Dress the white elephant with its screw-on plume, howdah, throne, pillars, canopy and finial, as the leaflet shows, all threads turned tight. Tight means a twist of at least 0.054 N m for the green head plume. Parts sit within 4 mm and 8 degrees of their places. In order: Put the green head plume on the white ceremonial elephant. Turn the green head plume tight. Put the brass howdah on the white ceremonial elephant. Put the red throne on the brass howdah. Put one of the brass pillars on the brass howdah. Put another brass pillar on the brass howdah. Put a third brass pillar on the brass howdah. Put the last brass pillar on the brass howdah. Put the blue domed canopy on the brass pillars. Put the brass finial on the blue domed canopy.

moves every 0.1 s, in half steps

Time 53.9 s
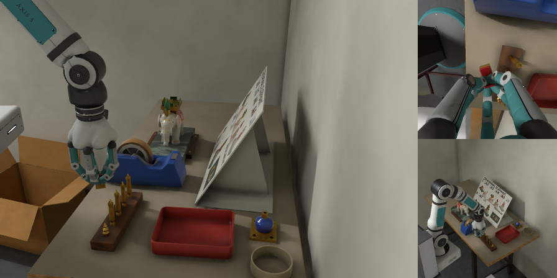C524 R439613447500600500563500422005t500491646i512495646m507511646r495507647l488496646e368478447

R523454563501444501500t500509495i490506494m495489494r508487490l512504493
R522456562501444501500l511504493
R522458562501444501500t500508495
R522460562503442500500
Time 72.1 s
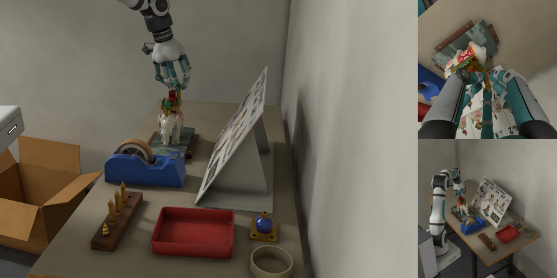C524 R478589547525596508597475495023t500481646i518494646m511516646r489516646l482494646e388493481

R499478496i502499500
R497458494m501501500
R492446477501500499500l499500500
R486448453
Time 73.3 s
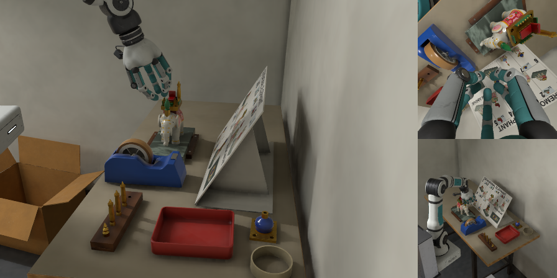C524 R467582503537592511593465487026t500479647i520493646m512517646r488517647l480494647e363478455

R472530397499506496500
R474532399497508500500
R474534399497510503500
R475536400496512504500
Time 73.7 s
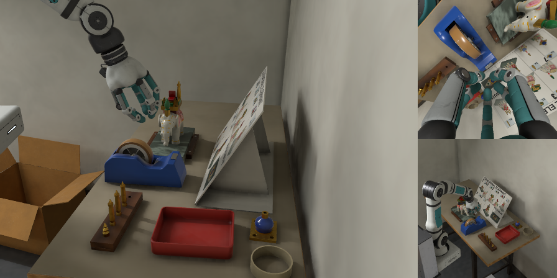C524 R461590480538592508592464482026t500479647i520493646m512517646r488517647l480494647e355476450

R475538400496512504500
R475542403497514506500
R475544406498516504500
R477544412497516503500
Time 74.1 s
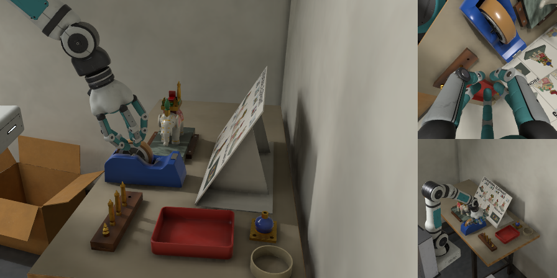C524 R455599459535593503590467473026t500479647i520493646m512517646r488517647l480494647e355476449

R481542424497514503500
R485538440499512501500
R491532462
R495526480497504500500
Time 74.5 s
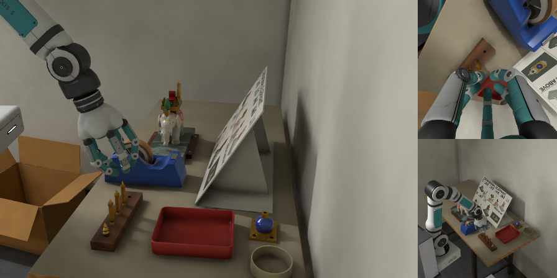C524 R452608446535594500588467466026t500479647i520493646m512517646r488517647l480494647e359477448

R497518491
R497510497500500500500
hold
hold
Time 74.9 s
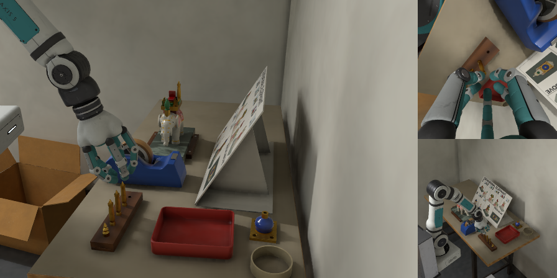C524 R452611445534594499588467466026t500479647i520493646m512517646r488517647l480494647e361477448

hold
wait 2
R500500500
hold
R501500499
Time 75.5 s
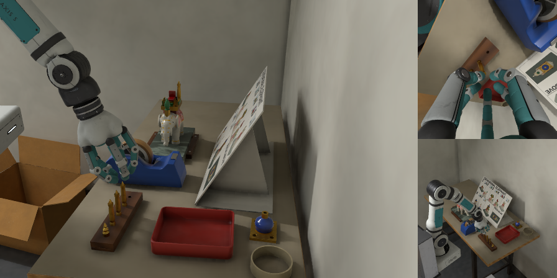C524 R452611445534594499588467466026t500479647i520493646m512517646r488517647l480494647e362477448

hold
R499498499
R499500499
R499508499
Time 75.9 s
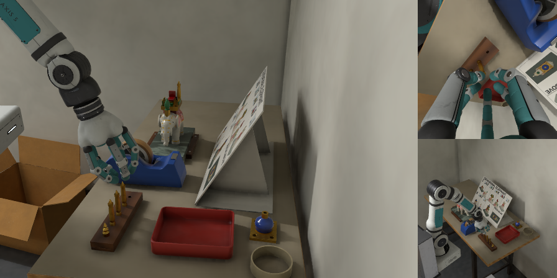C524 R452611445534594499588467466026t500479647i520493646m512517646r488517647l480494647e362477448

R499518499
R499524499
R499526499
R499526499500500497500
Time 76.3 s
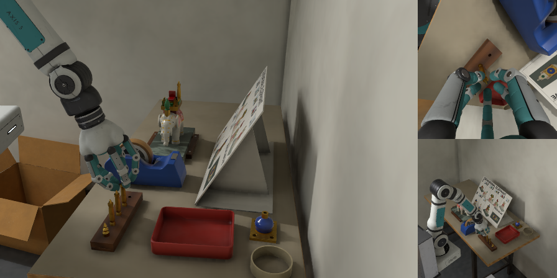C524 R452617445534594499588467466026t500479647i520493646m512517646r488517647l480494647e367478447

R499524499t500502500i499500500m499499500r501498500l502501500
R499516499500500500500t500506500i496501500m497496500r503495500l505502500
R499510499l505502500
Rt500506499i496502500m497496500r504495499l506502499
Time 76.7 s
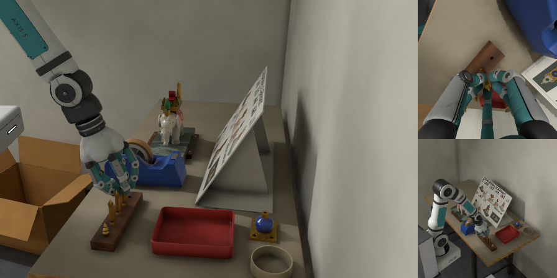C524 R452620445535594499588467466017t500485647i517494646m510514647r490513647l484495647e371479447

R499500499t500506500i496502500m497496500r504495500l506502500
Rt500505500i496502500m497496500r503495500l505501500
Rt500499500i495501500m497495500r500499500l505501500
Rt500499499i495501500m499499499l502500499
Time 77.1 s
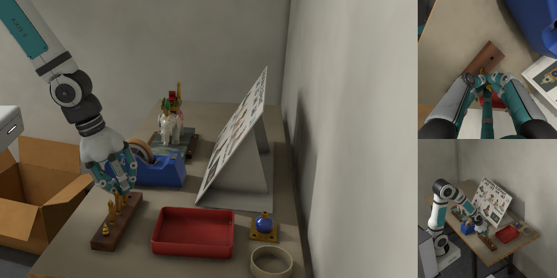C524 R452620445535594499588467466011t500487647i513496647m509511648r492511648l488496648e371479447

Ri495501500l501500499
Rt500505498i496501497m495494496r504494497l506502496
Rt500509497i492503494m492490494r508490494l512504494
Rt500509496i491503493m492489493r508489493l513504493
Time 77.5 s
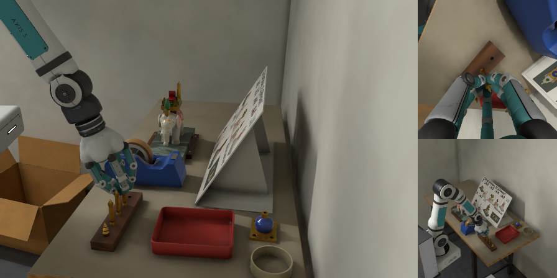C524 R452620445535594499588467466009t500488647i511496646m508510647r493510647l489496647e371479447

Rm493490494
R501496499m492490493
R501482499i490503494
R500464500m492489493
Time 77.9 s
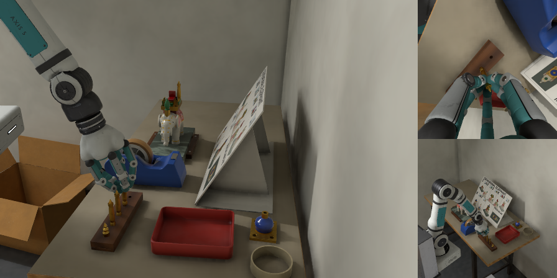C524 R452618445535594499588467466009t500488647i511496646m508510647r493510647l489496647e370479447

R501446513500498500500r508489493l512505493
R503436530500494500500t500509495i490504494m491489492r508489492l513505492
R507432551501490501500i489504494m491488492r509488492l514505492
R510432570503488503500
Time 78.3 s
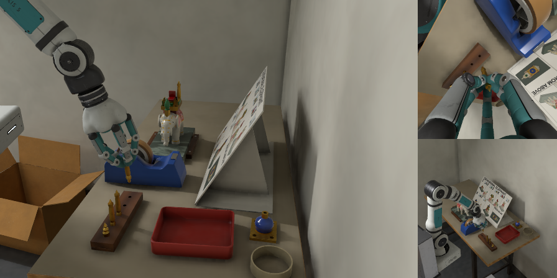C524 R454604454534594501590467471008t500488647i511496646m508509647r493509647l489496647e358477448

R513434581501488501500t500511494i488504493m490487491r509488491l515506491
R511440585500488503500
R513444590501486504500
R514446591501488504500
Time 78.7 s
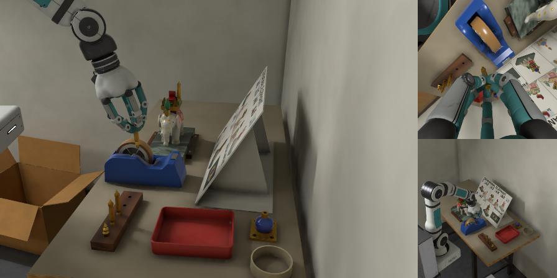C524 R457591473532595504593469479008t500488647i511496646m508509647r493509647l489496647e354476449

R514448591501490504500
R514452594503490503500
R515456595503490503500
R515456595501492504500
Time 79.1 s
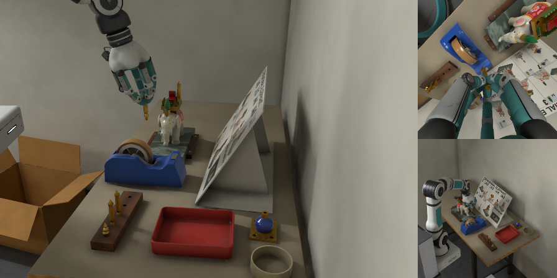C524 R460580495529595506595472486008t500488647i511496646m508509647r493509647l489496647e357477452

R515460595500492503500
R515462598501492501500
R515466601501494501500
R515472601500494503500i489504493m490487490r508487491l515505490
